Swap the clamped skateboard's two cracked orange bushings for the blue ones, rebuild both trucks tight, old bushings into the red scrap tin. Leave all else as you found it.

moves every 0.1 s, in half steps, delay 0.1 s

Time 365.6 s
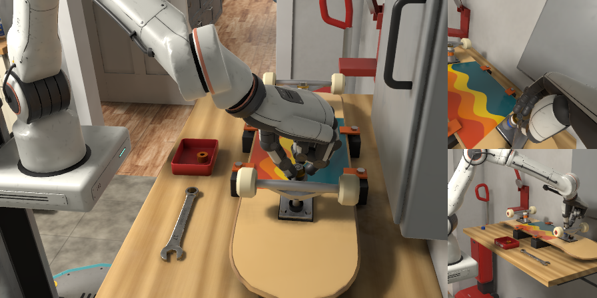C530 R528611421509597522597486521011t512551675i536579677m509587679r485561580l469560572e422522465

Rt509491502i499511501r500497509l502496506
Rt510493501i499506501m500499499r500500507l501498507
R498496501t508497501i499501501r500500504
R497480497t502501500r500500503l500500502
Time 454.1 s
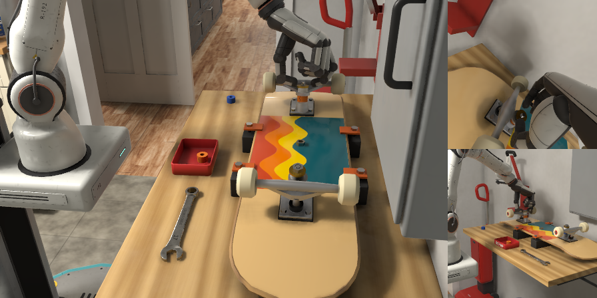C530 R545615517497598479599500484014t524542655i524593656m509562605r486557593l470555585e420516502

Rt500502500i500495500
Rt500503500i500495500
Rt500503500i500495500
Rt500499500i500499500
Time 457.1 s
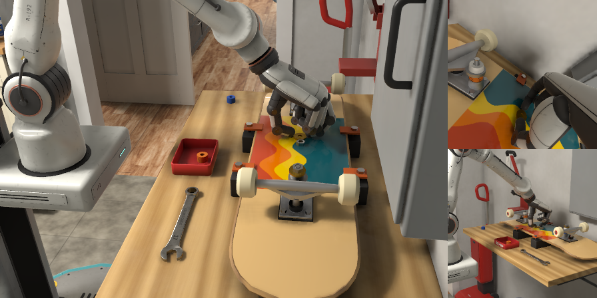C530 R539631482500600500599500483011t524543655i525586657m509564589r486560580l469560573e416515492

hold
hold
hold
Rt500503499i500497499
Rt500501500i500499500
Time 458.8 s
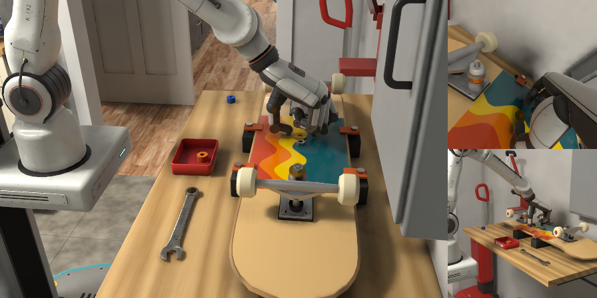C530 R539629482500600500599500483019t524538655i524595657m509562605r486557591l470556583e415515492

R505432541490500502500
R510434568484500503500
R512448584480500504500
R514452592480500504500
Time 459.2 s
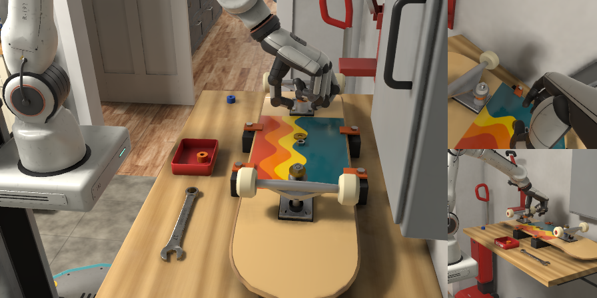C530 R541614493499600491599500483019t524538655i524595657m509562605r486557593l470556585e411514496

R514464592482500503500
R514484592488498503500
R511510576494498502500
R505532548
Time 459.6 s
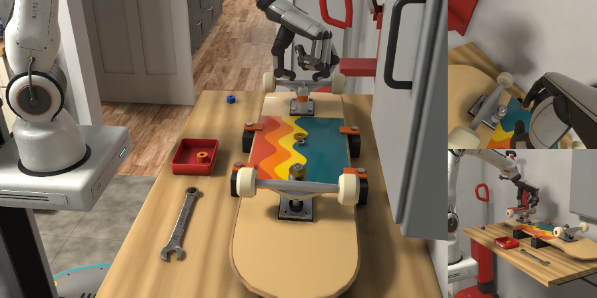C530 R544608512497598479599500483019t524538655i524595657m509562605r486557593l470556585e417516501

R502542519
R498542501
R497532493
hold
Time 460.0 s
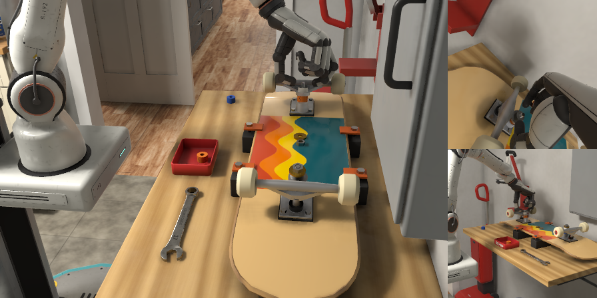C530 R545616516496598479599501483019t524538655i524595657m509562605r486557593l470556585e421517503

R497502497
hold
hold
Rt500505500i500495500
hold
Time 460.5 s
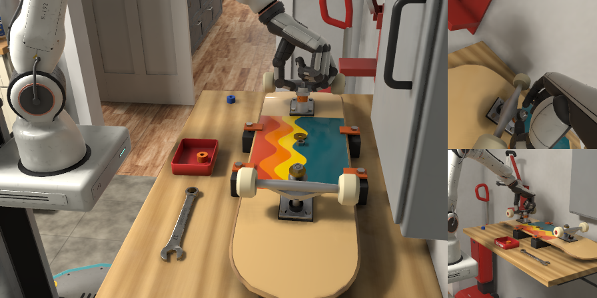C530 R545618516496598479599500483019t524538655i524595657m509562605r486557593l470556585e421517503

Ri501494500
Rt500502500i501494500
Ri501494500
Rt500502500i501494500
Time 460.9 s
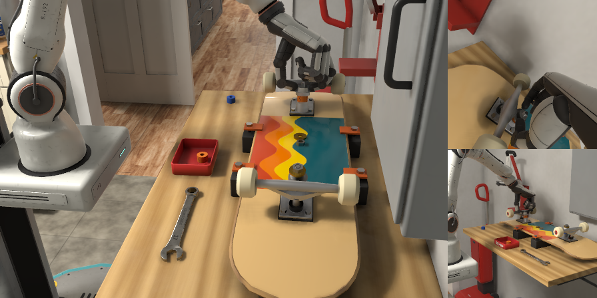C530 R545618516496598479599500483010t524543655i525587657m509562605r486557593l470556585e421517502

Rt500499500i500499500
Rt500501499i500498499m500500499l500500499
Rt500503498i500497497m500500495r500500496l500500496
Rl501500496
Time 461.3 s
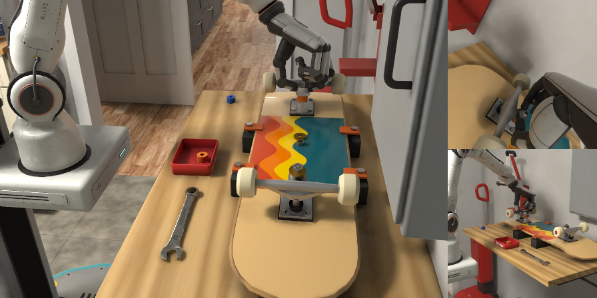C530 R545618516496598479599500483009t524543655i525585657m509562605r486557593l470556585e421517502

R497492499t501505499i501495499m500500495r500500496l501501496
R499474503m500500496r500500496l501501496
R499460507m500500496r500500496
R499454507t500503499i500496498m500500496r500501496l500501497
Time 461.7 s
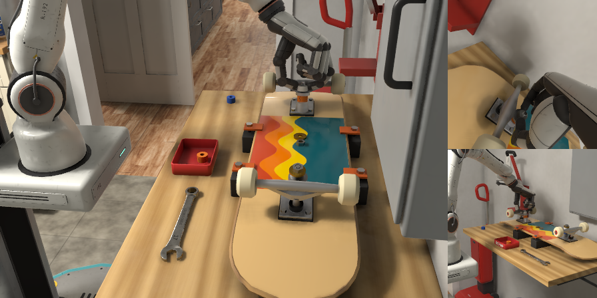C530 R545615517496598480599500483007t525544655i526584657m509562598r486557587l470557578e420516502

R498454501502500499500t500502499i500498498m500500496r499501497l500501497
R495456483506500499500m500501498r499502498l500500499
R490470456513500499500m500500501r499501500
R486492428518500497500r500501501l500499502
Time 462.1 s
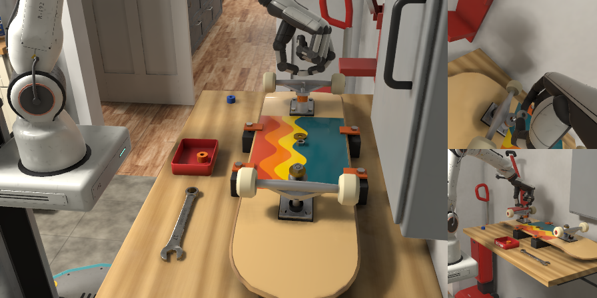C530 R545607516497598481599500483008t525544655i525584656m509562593r486558584l470558576e417516501

R483516411520500496500m500500502
R484532413520500496500t500503499i501497499l501500501
R487546425516502497500i501496499m500501500l501501499
R488562442510502498500t500504499m500500498r500501498l501501498
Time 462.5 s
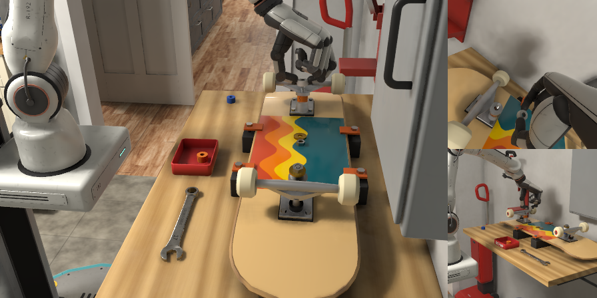C530 R542609501499600495599500484008t525544654i525585656m509562596r486559585l469557577e411514496

R491570458504500498500m500501497r500501497l500501497
R493576468t500505498i500496498m500501496r499501497
R494570476i500495498m500501496r499501497l500501498
R495548489t501505498l500501498
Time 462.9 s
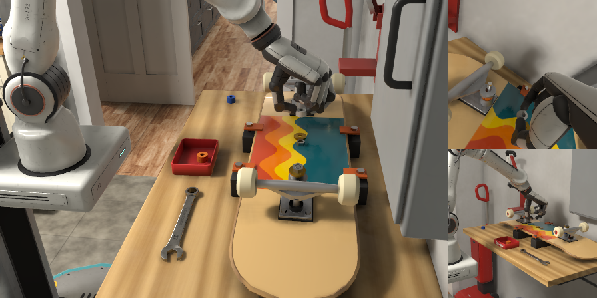C530 R540626490500600500599500484008t524544654i525584657m509564592r486560582l469558574e416515493

R497522497
R497508499t501504499r500501499
Rt500503499i500497499m500500501r500500501l501499501
Rm500499503r500499502l501499502
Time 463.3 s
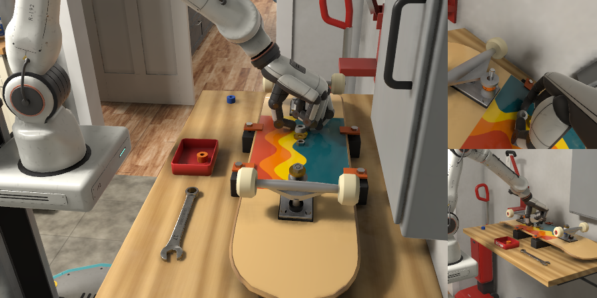C530 R540631489500600499599500483008t525544654i525584657m509564590r485561580l469559573e417515493

Rm500499504r500498504l501498503
Rt500502499i500498499m500500502r500500501l501500501
Rt500501500i500499500m500501498r500501498l500501499
Rt500499500i500501500m500501497l500501498
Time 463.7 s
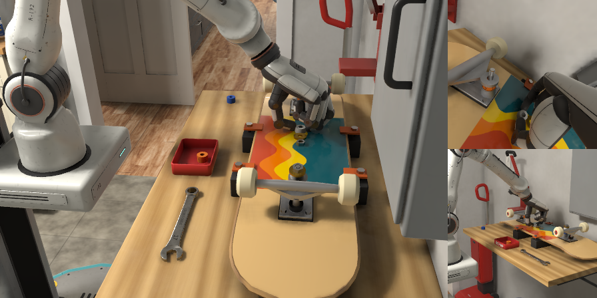C530 R540631489500600499599500483008t525544654i525584657m509563593r486559583l469558575e417515493

Rt500498500i500502500
Rt500498500i500502500
Rt500497500i499503500
Rt500494500i499510499m500499504r500499502l500499502
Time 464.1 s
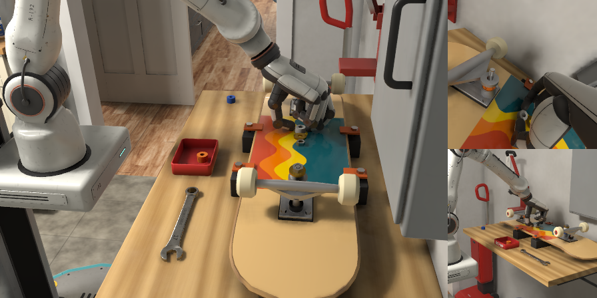C530 R540631489500600499599500483012t524542655i525586657m509564590r486560581l469559573e417515493

Rt500496500i499511499m500499508r500498506l501498505
Rt500499500i499507499m499500508r500499505
Ri500501500m499500508r500496505l502497505
R497492499i500498500m500499507r500497505l501498504
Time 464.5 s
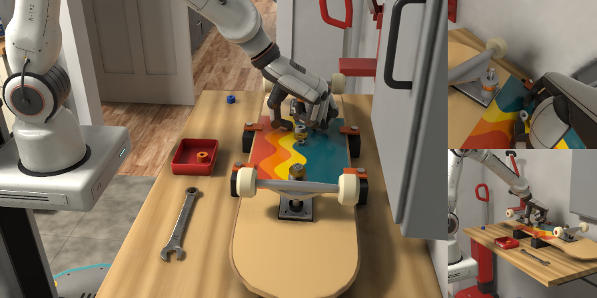C530 R540631489500600499599500483020t524538654i524597656m509563600r486558587l469556579e417515493

R497476499m500499505l501499504
R497458499r500500503
R498444501m500500501r500501502l500500502
R498440501r500501502l500501502
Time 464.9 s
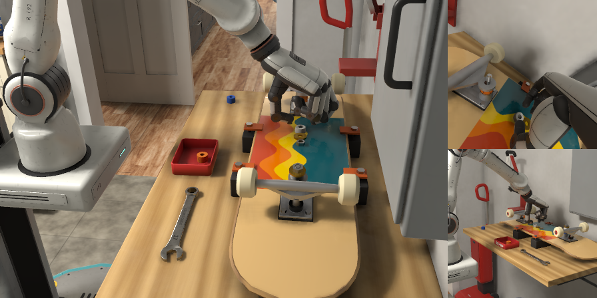C530 R540624489500600499599500483019t524538654i524595656m509562605r486556592l470555583e413514493

R500446500r500501502
R497462499
hold
R499494498
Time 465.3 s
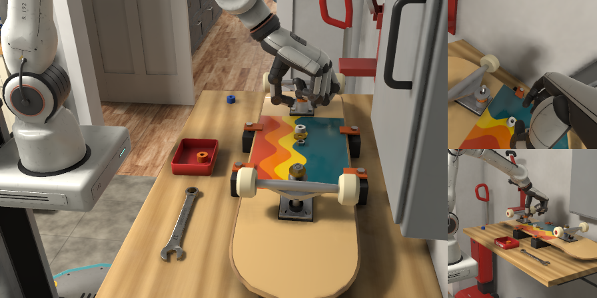C530 R540616490500600499599500483018t524539654i524595656m509562605r486557594l470556585e410514494

hold
hold
Rt500499501i500501502m500500501
Rt500494508i499509512m499502508
Rt499477520i500526520m498513541
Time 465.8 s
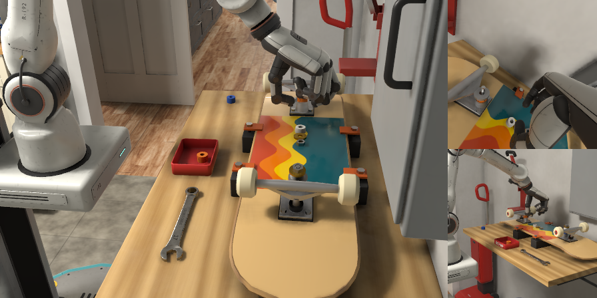C530 R540616489500600499599500483019t524538655i524596657m509562605r486557594l470556585e410514493

Rt500461521i504542518m497551566
Rt500459511i506539507m500571558
Rt498472500i509522499m500570526
Ri507508498m503535503
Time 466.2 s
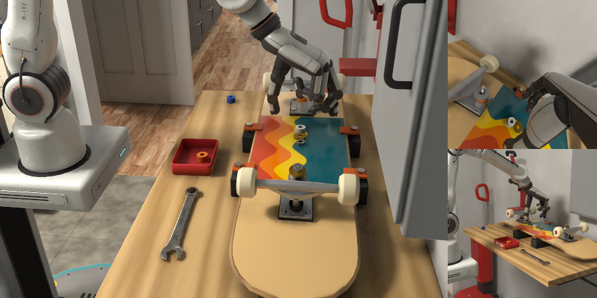C530 R540616489500600499599500483105t524499678i527641679m506609674r486557594l470556585e411514493

Rt498493498m502517499
hold
hold
R500478511498482505500t500507501i500499500m500497500
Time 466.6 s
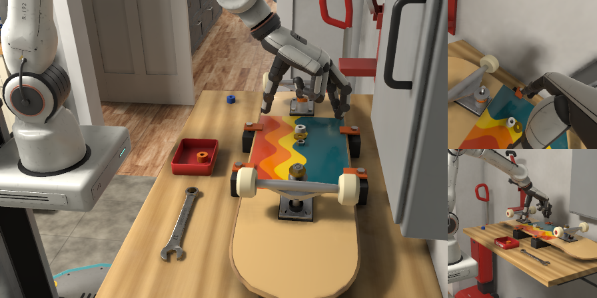C530 R540616489500600499599500483136t522484675i534646678m509649678r486557594l470556585e410514493

R502458521495464509500t500514502i500494500m500491500
R504448524493458509500t500517501i500490499m500487500
R502450525494458511500t500513500i500492499m500487500
R503452527494458511500t500512500i500491499m500488500
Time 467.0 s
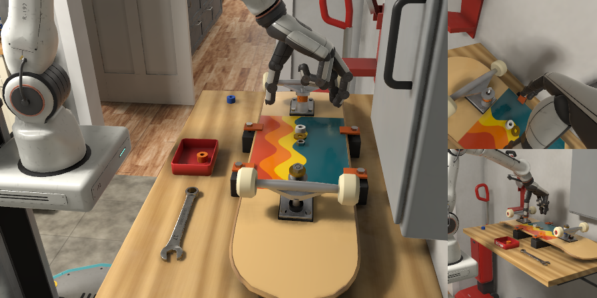C530 R541608493495600494600506508115t522500677i533636678m509638678r486557594l470556585e412514493

R505458526494458511500t499513500i500489500m500488500
R506464530494458511500t499515500i500488500m500488500
R505472533494458511500t500512500i500487500m500488500
R506482534494458511500t500510500i500488500m500488500
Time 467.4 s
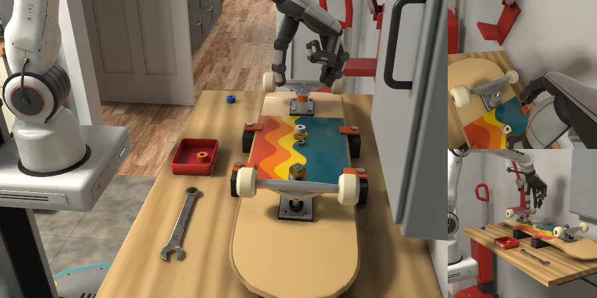C530 R542600498490599486593514534088t521515677i533624678m509624678r486557594l470556585e417515493

R507488536494458511500t500509500i500488500m500488500
R508496538493460514500t500508500i500488500m500488500
R509502540492460512500t500508500i500488500m500488500
R507508543494458511500t500508500i500488500m500488500
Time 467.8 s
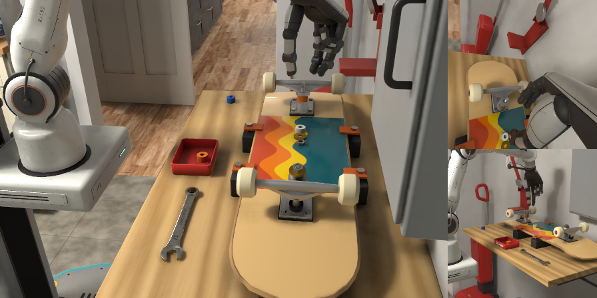C530 R543598506487596477576525560059t521527677i533608678m509608678r486557594l470556585e427519495

R507508543494458511500t500509500i500488500m500488500
R507508543494458511500t500509500i500495500m500495500
R507510543494460511500t500503500i500495500m500495500
R507510543492460512500t500503500
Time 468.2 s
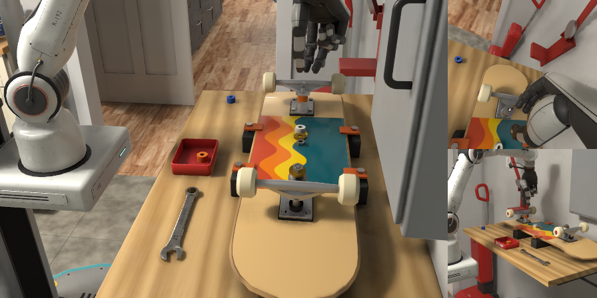C530 R546600516488593466548535580034t521539677i533594678m509594678r486557594l470556585e441526499

R509510542492460512500i500499500m500499500
R507512543495464509500t501506499i500498499m500498499r500501497l501500498
R506516543497472508500t500501500i500499500m500499500r500501500l501500500
R503518542498484505500t500503499i500498500m500498500r500500499l500500499
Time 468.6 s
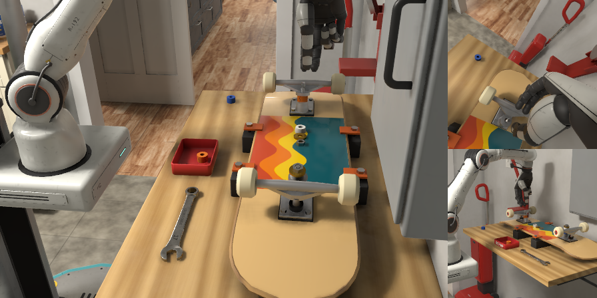C530 R549603525492591458521542588027t522542676i533591677m509591677r486557592l470556584e451534505

R504520535499494503500t500499500i500500501m500501500r500500502l500500501
R502512519m500501500
R498504505500500500500i500501500
hold
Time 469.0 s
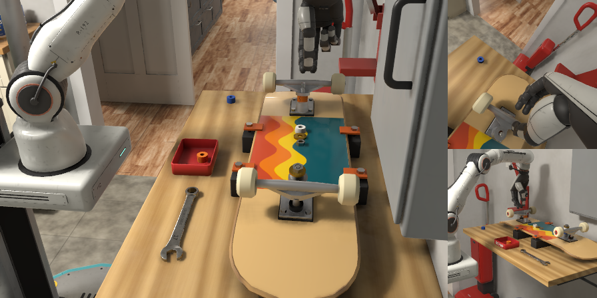C530 R550606531492590457515544588027t522542676i533591678m509591677r486557594l470556584e453537507

hold
hold
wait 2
R498498496
hold
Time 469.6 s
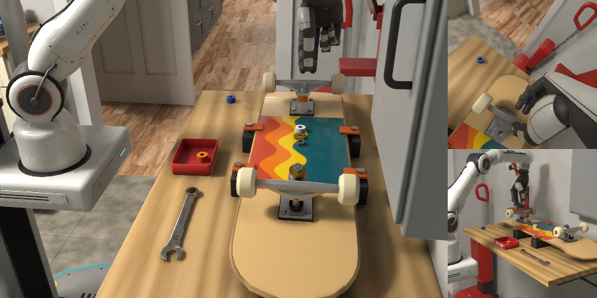C530 R550606531492590457515544589028t522542676i533591678m509591678r486557594l470556585e453537507

R497498497
hold
hold
R496514491
R493532483499498498500
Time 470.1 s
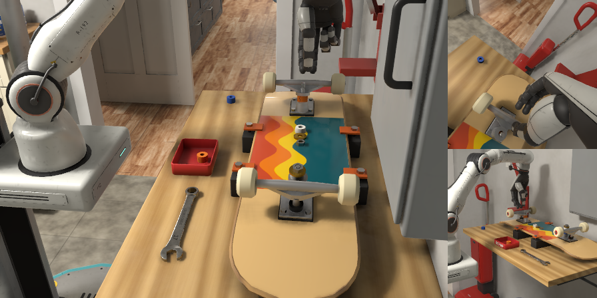C530 R549607531493590457515544589028t522542676i533591678m509591678r486557594l470556585e453537507

R490542478
R491536480
R495522485
hold
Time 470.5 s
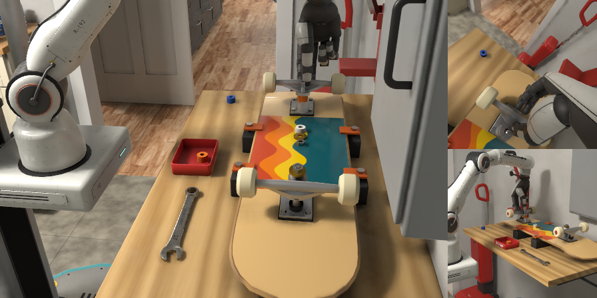C530 R548615527493590456514544588028t522542676i533591678m509591678r486557594l470556585e451535506

R497498499
hold
Rt500502500i500497500m500498500
Rt500507500i500492500m500492500
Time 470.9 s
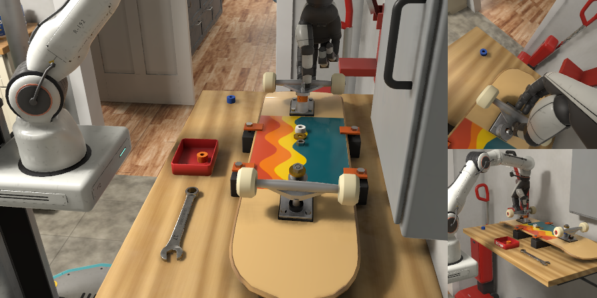C530 R548615527493590456515544588027t522542676i533591678m509591678r486557594l470556585e451535506

Rt500501500i500499500m500499500
Rt500508498i499497498m500497498r500500498l500500498
Rt501516495i499493497m500495497r500500496l501500496
Rt502522493i499489497m500491497r500500496
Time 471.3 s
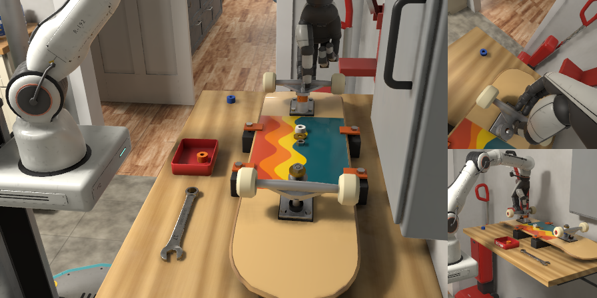C530 R548615527493590456515544588019t522547676i533587677m509586676r486557593l470556583e451535506

R497496499502500499500i499490497m500493497r500500496l501501496
R497492497512500497500t502520493i498489496m499492497r500500496l501501496
R498488496520500496500t502521493i498489497r499500496
R498482496518500497500i499493498r499501496l500501497
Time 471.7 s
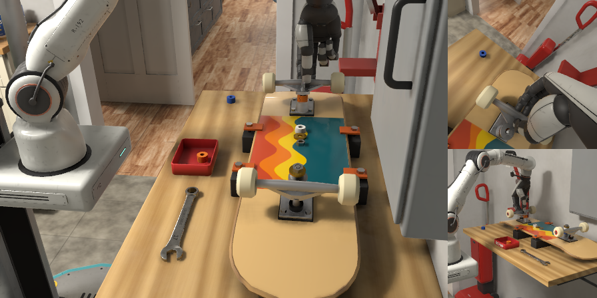C530 R548614527495593463515537592013t522550675i533584676m508584676r486557586l470557578e450533503

R498474501514500498500t501519494i499492498m500492497r500501496l500501497
R499464507
R500458509t501520493i499491497m500491496r500501497l500501497
R500456511
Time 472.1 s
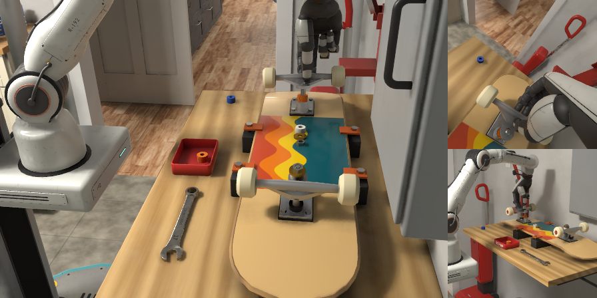C530 R548610527496595469516531594012t522550675i533584677m509584676r486558583l470558575e449532502

R500454509r499502498l500501498
R497442499
R493432479504500498500
R489446444513500494500m499490496r500502499
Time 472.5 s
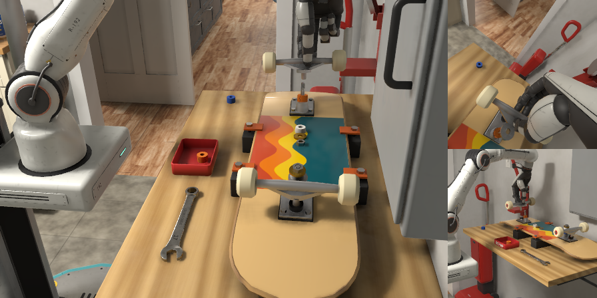C530 R549600528496595469515531594012t522550675i534584677m509584676r486560580l469559572e449532502

R483470409521500493500
R477492392525498493500
R477502386529498492500
R478506388529498492500
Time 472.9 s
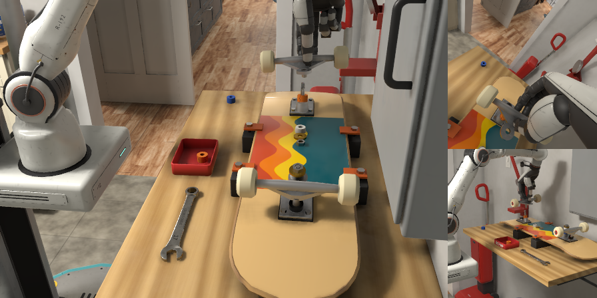C530 R545595510502599485516515598012t522550675i534584677m509584677r486561580l469559572e442527493

R477506386529498492500
R477506390527498493500
R477508386527498493500
R478510390525498493500
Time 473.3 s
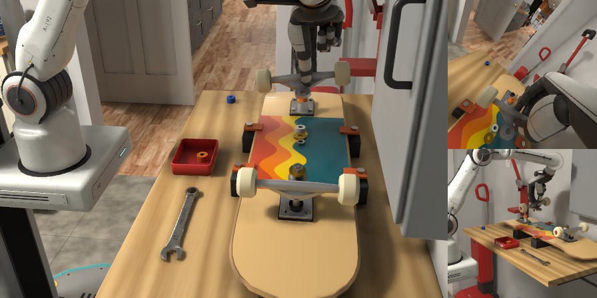C530 R541597484511599510514488598012t522550675i534584677m509584677r486561580l469559572e437525479

R478514394526498495500
R480526404523498497500
R484540418518498497500
R489554444510498498500
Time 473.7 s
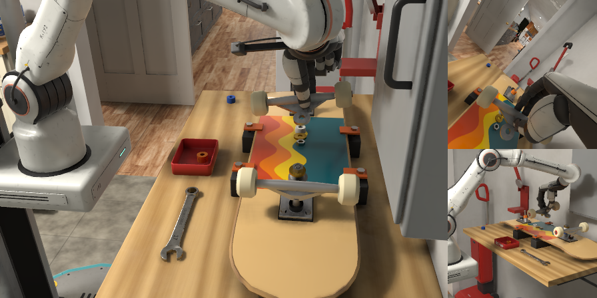C530 R537602465516595528511470595012t522550675i534584677m509584677r486561580l469559572e441531466

R491562465504500500500
R495556483
R496542491
R497520497
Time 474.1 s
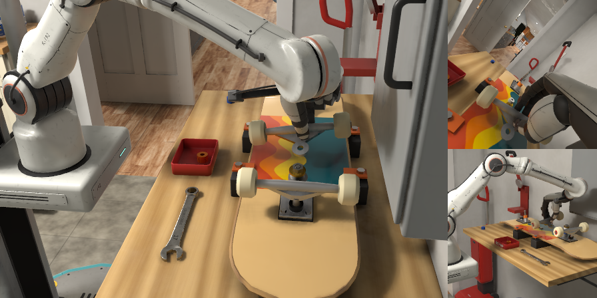C530 R536615459516594530511468594012t522550675i534584677m509584677r486561580l469559572e444536462

hold
hold
hold
R498498501t500520494m500489495
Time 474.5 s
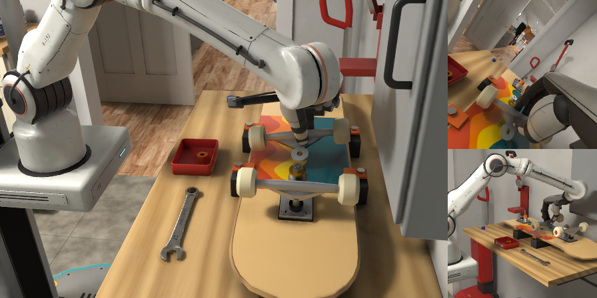C530 R536615459516594530511468594012t522550675i534584677m509584677r486561580l469559572e444536462

R499498503
hold
R497498503
hold
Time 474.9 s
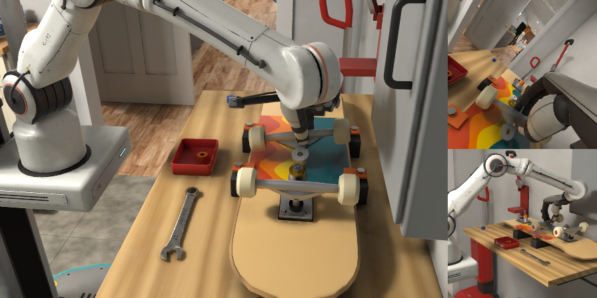C530 R536616459516594530511469594012t522550676i534584677m509584677r486561580l469559572e444536462

hold
hold
R496504502494502501500
R496512502489506500500
R496512502491506500500
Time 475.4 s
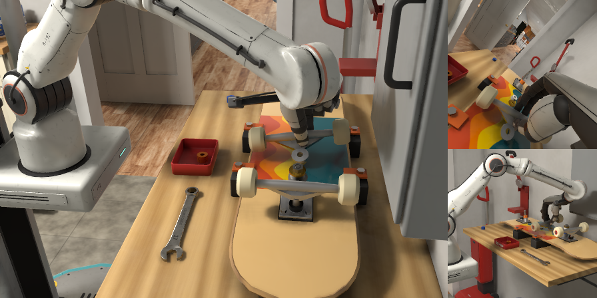C530 R536617459516595527512471595012t522550676i534584677m509584677r486561580l469559572e443534463

R496508502
hold
R498498501
hold
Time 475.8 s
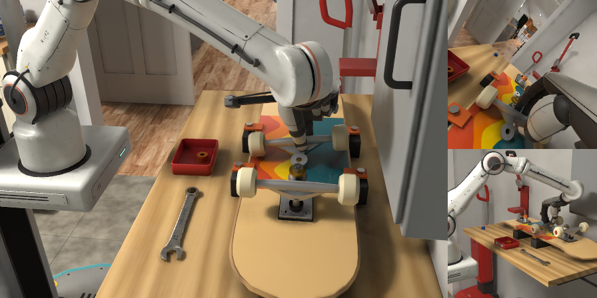C530 R536619459517596524514474595012t522550676i534584677m509584677r486561580l469559572e442533464

hold
R498500501t500510497i499496499m499494497
Rt501500500i500499500m500499500
Rt500499500i500501500m500501500
Rt500499500i500502500m500502500
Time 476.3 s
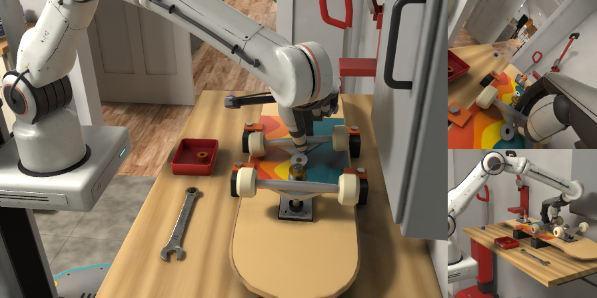C530 R536619459517596524514474595014t522549676i534584677m509584677r486561580l469559572e442533464

Rt500499500i500503500m500503500
Rt500498500i500503500m500503500
R498498501t500491500i500508501m500508501r500497504l500498504
Rt499491500r500496505
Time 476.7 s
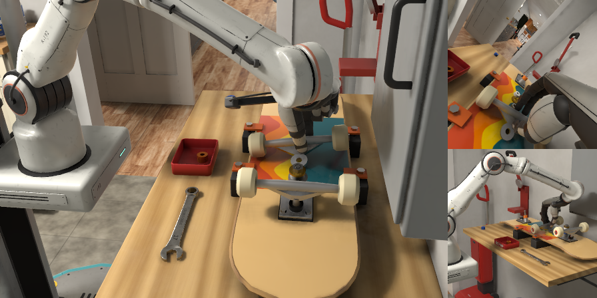C530 R536619459517596524514474595024t522544676i534589677m509590677r486560581l469558573e442534464

Rr500498509l501497505
Ri500502500m500502500r500499507l501499507
Rr500500506
Ri500501500l501500505
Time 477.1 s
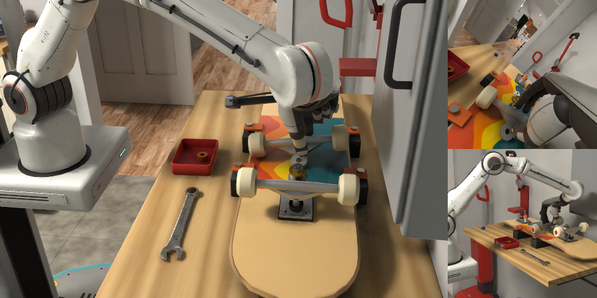C530 R536619459517596524514474595035t521538676i534594678m509595678r486557590l469556581e442534464

R497490497r500500503
R493474494
R494452502l500500501
R496432521
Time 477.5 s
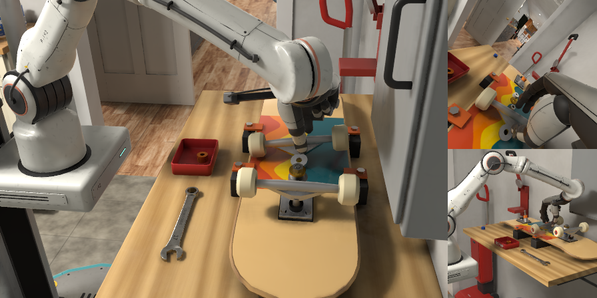C530 R535614459517596524515474595036t521538676i534595678m509595678r486557593l470556584e441532464

R503432551496508502500
R508448584490524507500
R514466607484538509500
R513482612481546511500
